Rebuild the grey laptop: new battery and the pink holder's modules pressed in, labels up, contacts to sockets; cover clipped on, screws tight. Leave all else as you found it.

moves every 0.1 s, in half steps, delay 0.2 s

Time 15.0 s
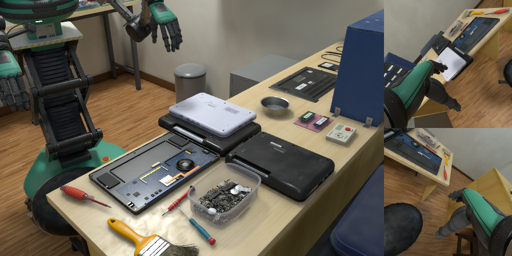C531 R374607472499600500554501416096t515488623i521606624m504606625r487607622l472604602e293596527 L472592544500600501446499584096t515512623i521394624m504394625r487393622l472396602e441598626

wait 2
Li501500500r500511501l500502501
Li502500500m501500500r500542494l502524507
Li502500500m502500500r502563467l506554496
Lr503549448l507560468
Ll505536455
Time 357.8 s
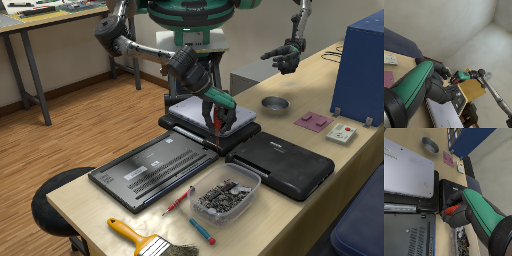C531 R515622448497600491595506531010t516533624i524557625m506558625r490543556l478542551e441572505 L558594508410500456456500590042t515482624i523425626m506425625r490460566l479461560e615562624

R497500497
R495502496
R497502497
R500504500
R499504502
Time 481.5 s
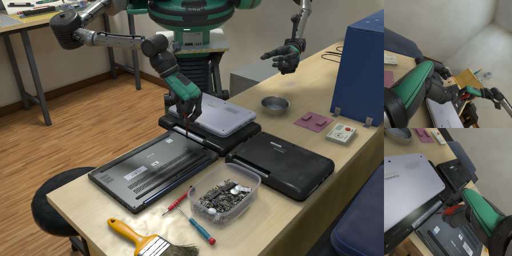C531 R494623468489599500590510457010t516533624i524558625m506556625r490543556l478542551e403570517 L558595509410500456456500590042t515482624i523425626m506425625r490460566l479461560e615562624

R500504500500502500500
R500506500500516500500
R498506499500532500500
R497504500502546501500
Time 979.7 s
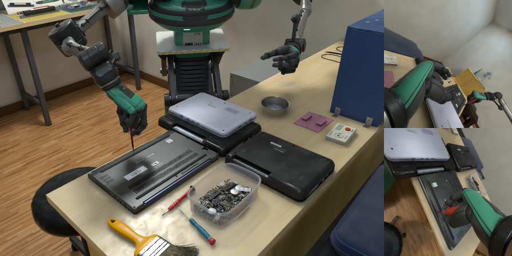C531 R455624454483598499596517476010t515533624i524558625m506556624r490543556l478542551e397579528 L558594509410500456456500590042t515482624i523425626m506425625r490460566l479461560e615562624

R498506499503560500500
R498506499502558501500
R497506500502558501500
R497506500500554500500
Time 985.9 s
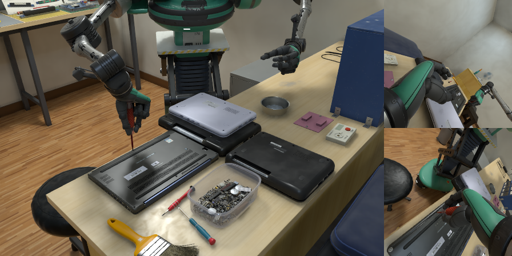C531 R455624455500598482535517592010t516533624i524558625m507557625r490543556l478542551e413573513 L558595508410500456456500590042t515482624i523425626m506425625r490460566l479461560e615562624

R500502500500508500500
R501502498500520500500
R501504498500534500500i498491497m499496499
R501504498500546500500
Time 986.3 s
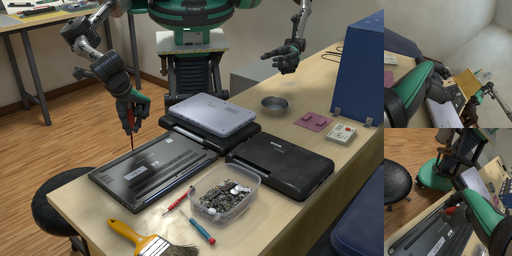C531 R455624455499598482536517591010t516533624i524558625m507557625r490543556l478542551e413573513 L558595508410500456456500590042t515482624i523425626m506425625r490460566l479461560e615562624

R501504498500554500500
R501504498501558498500
R501506498501560498500
R501506498498562499500
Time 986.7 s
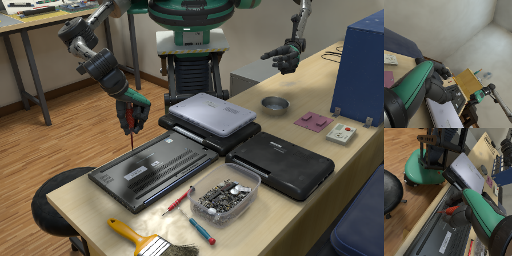C531 R455624455492598483566518573010t516533624i524559625m506556625r490543556l478542551e410575515 L558594509410500456456500590042t515482624i523425626m506425625r490460566l479461560e615562624

R500504500500562500500
R500504500501562498500
R500506497501560498500
R498506499500554500500
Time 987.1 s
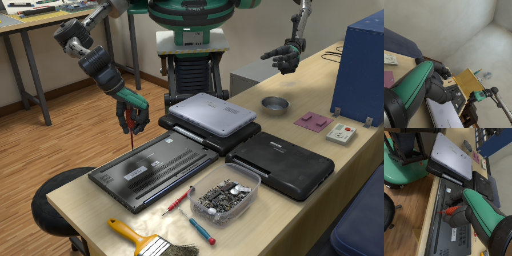C531 R455624455486598488591518537010t515533624i524559625m505556625r490543556l478542551e404577520 L558595509410500456456500590042t515482624i523425626m506425625r490460566l479461560e615562624

R500506500500538500500
R499506502500520500500
hold
hold
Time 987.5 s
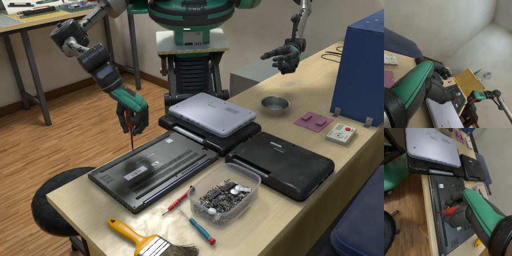C531 R455624454483598492598518506010t515533624i523559625m505556625r490543556l478542551e400579525 L558594509410500456456500590042t515482624i523425626m506425625r490460566l479461560e615562624

R500506500500502500500
R500506500500514500500
R498506499501530498500
R498506499503544500500
R500506500502552501500
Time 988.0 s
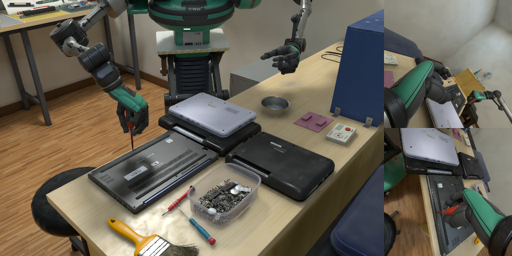C531 R455624454482598493598518500010t515533624i523559625m505556625r490543556l478542551e399579526 L558594509410500456456500590042t515482624i523425626m506425625r490460566l479461560e615562624

R500506500500556500500
R498506499500558500500
R498506499501560498500
R498506499501560498500
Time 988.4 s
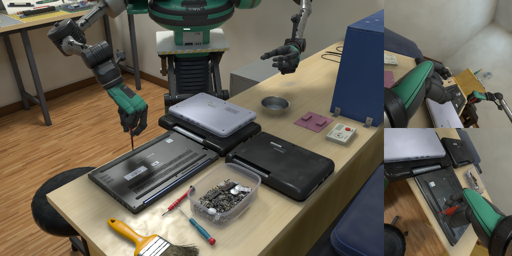C531 R455624454481598500592518466010t515533624i523559625m505556625r490543556l478542551e396579529 L558595509410500456456500590042t515482624i523425626m506425625r490460566l479461560e615562624

R497506500500560500500
R497506500502558501500
R498506499503554500500
R498506499501548498500
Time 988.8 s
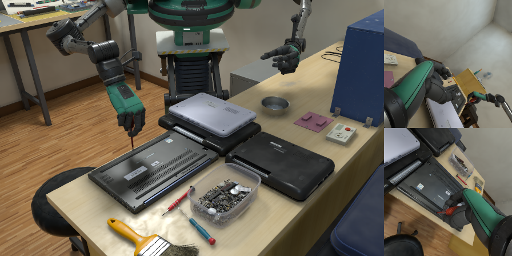C531 R454624454483598508570518431010t515533624i523559625m505556625r490543556l478542551e394580532 L558594509410500456456500590042t515482624i523425626m506425625r490460566l479461560e615562624

R500506500500530500500
hold
hold
hold
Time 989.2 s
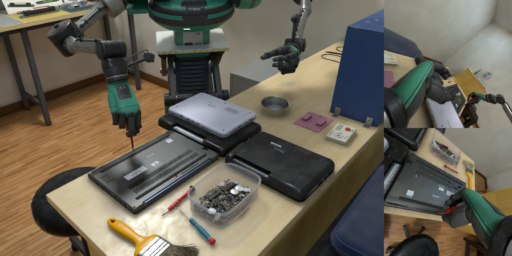C531 R454624454486598513545518412010t515533624i523559625m505556625r490543556l478542551e394581532 L558594509410500456456500590042t515482624i523425626m506425625r490460566l479461560e615562624

R499506502500508500500
R499506502500522500500
R499506502503536500500
R499506502503546500500
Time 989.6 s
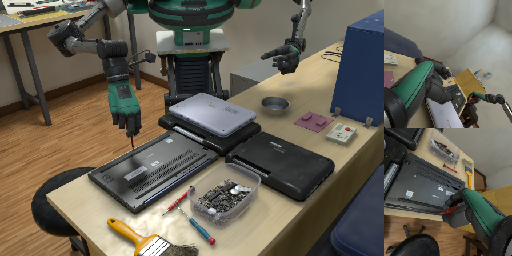C531 R454624454486598513542518411010t515533624i523559625m505556625r490543556l478542551e395581532 L558594509410500456456500590042t515482624i523425626m506425625r490460566l479461560e615562624

R499506502500552500500
R497506503500556500500
R496506502502560501500
R497506500502562501500
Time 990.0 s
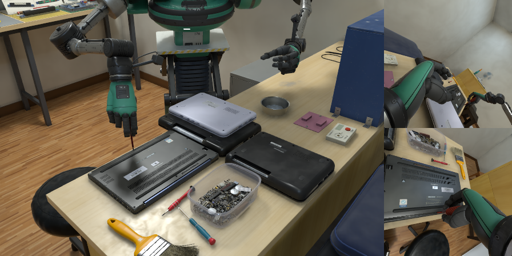C531 R454624454491598517513518402010t515533624i524559625m505556625r490543556l478542551e397583531 L558594509410500456456500590042t515482624i523425626m506425625r490460566l479461560e615562624

R497506500502562501500
R496506502500564500500
R497506503500560500500
R497506503502554501500
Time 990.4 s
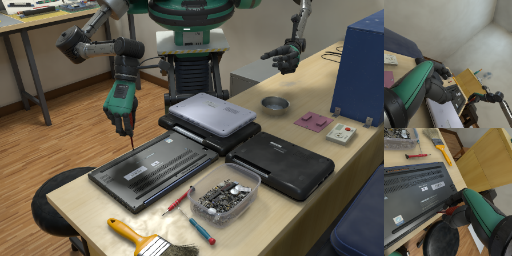C531 R453624454499598519470518406010t515533624i524559625m505556625r490543556l478542551e402586529 L558594509410500456456500590042t515482624i523425626m506425625r490460566l479461560e615562624

R499506502502540501500
R500506500502520501500
hold
R500506500500502500500
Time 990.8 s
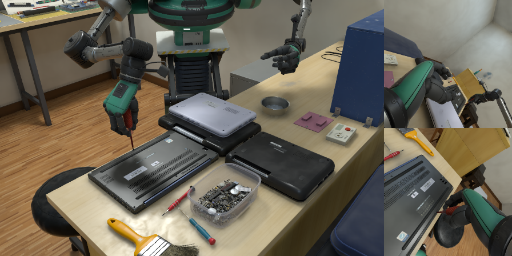C531 R453624454506598518438518424010t515533624i524559625m505556625r490543556l478542551e408589526 L558594509410500456456500590042t515482624i523425626m506425625r490460566l479461560e615562624

hold
hold
R500494500
R500484500500492500500
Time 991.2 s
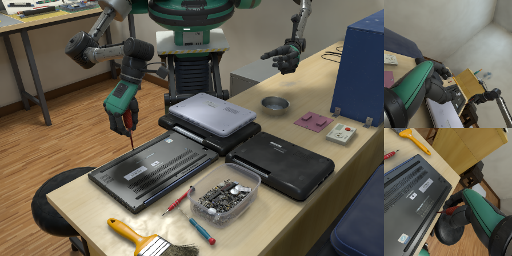C531 R453624454507598518435518426010t515533624i524559625m505556625r490543556l478542551e409589526 L558594509410500456456500590042t515482624i523425626m506425625r490460566l479461560e615562624

R503484500500456500500
R504492501500418500500
R503498503500398500500
R503500503500392500500e446470526
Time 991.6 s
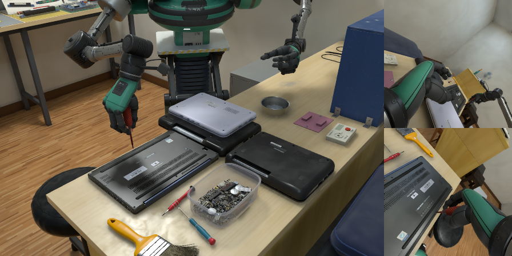C531 R453622454504598519446518418010t516533624i524559625m505556625r490543556l478542551e407588526 L558595508410500456456500590042t515482624i523425626m506425625r490460566l479461560e615562624

R504500501498392499500
R504498501500394497500
R504498501500394497500t501516495m500496498
R504498501500392497500
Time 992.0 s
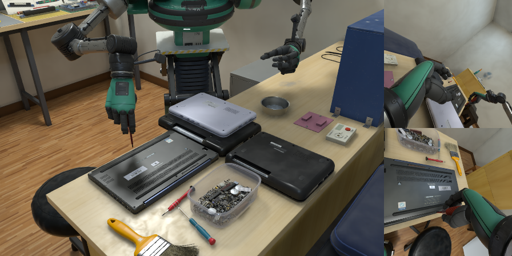C531 R454622454490598517517519403010t516533624i524559625m505556625r490543556l478542551e397583531 L558595509410500456456500590042t515482624i523425626m506425625r490460566l479461560e615562624

R503498503500392497500
R503498503500392497500
R503498503500394497500
R500498503500394497500
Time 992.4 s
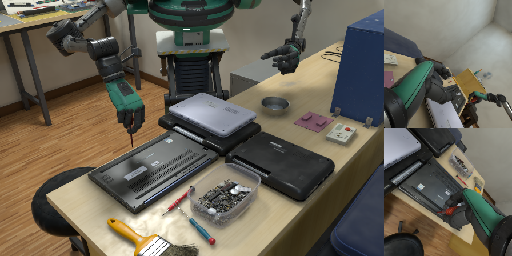C531 R454622454481598506580519443010t515533624i524559625m505556625r490543556l478542551e395580531 L558594509410500456456500590042t515482624i523425626m506425625r490460566l479461560e615562624

R500498503500392500500
R500500503500392500500
R500500503500394500500
R499500502502394501500
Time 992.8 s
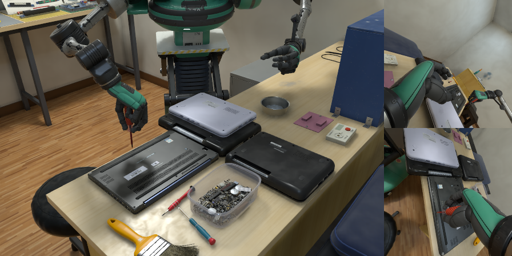C531 R454622455484598491597518516010t515533624i524559625m505556625r490543556l478542551e401579524 L558594508410500456456500590042t515482624i523425626m506425625r490460566l479461560e615562624

R497500500500394503500
R497500500500400503500e537464463
R499500502502436501500
hold
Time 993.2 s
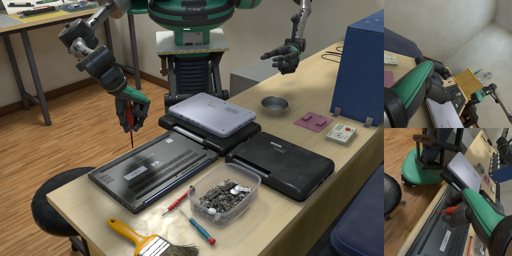C531 R455622455495598483559517579010t515533624i524559625m505556625r490543556l478542551e411576515 L558594508410500456456500590042t515482624i523425626m506425625r490460566l479461560e615562624

hold
R497500500499500502500
hold
hold
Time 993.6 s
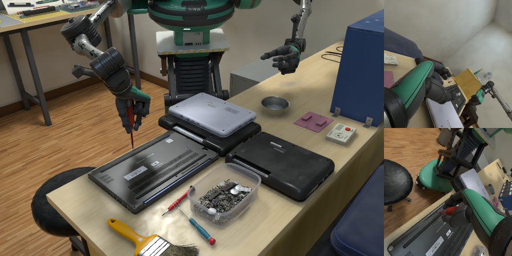C531 R455623455500598483534517593010t515533624i524559625m505556625r490543556l478542551e414572512 L558595508410500456456500590042t515482624i523425626m506425625r490460566l479461560e615562624

R502506501
R500510503
R500508503
hold
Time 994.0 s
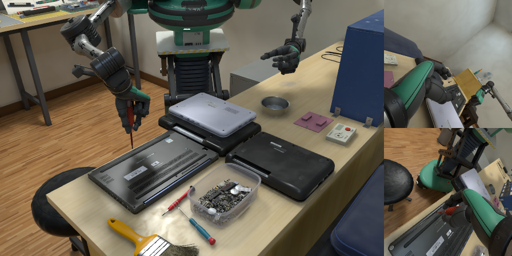C531 R455623455499598482534517593010t515533624i524559625m505556625r490543556l478542551e414572512 L558594508410500456456500590042t515482624i523425626m506425625r490460566l479461560e615562624

R500500500
hold
R500500500500502500500
R500502500500514500500
R500502500500528500500
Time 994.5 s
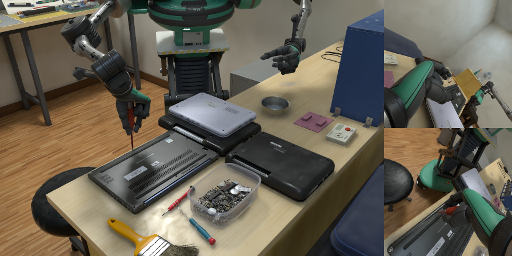C531 R455624455499598482534517592010t515533624i524559625m505556625r490543556l478542551e414573512 L558595508410500456456500590042t515482624i523425626m506425625r490460566l479461560e615562624

R501504498500540500500
R500506497500550500500
R500504497501556498500
R498504499501560498500
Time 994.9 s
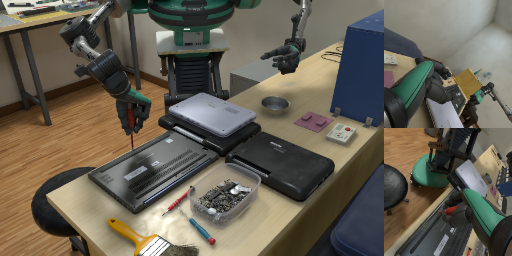C531 R455624455495598482554518583010t515533624i524559625m505556625r490543556l478542551e412574514 L558594509410500456456500590042t515482624i523425626m506425625r490460566l479461560e615562624

R500506500500562500500
R500506500500562500500
R498504499500562500500
R498506499500560500500
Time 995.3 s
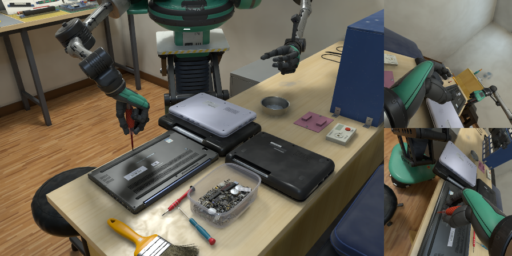C531 R455624455488598486583517552010t515533624i524559625m505556625r490543556l478542551e407576518 L558595509410500456456500590042t515482624i523425626m506425625r490460566l479461560e615562624

R498506499501556498500
R498504499501548498500
R499506502500530500500
hold
